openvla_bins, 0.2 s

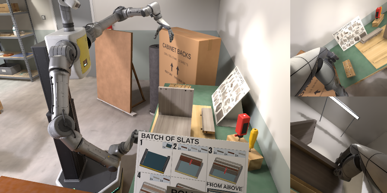R 32 220 1075, 98 4 -18, -4 -90 -44, 9, tips 16 37 134, 25 62 136, 6 63 135, -11 63 131. L 135 -438 1565, -14 88 45, -97 -21 10, 104, tips 9 10 133, 25 -112 134, 7 -113 135, -11 -114 132. Base. Camera 1509, -3 -89 -45

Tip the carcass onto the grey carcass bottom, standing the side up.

128 127 127 128 129 128 12 124 96 146 132 148 139 128 137 133 128 130 128 128 128 128 128 128 128 255 128 128 128 128 128 128 128 128 128 128 128 128 128 128 128
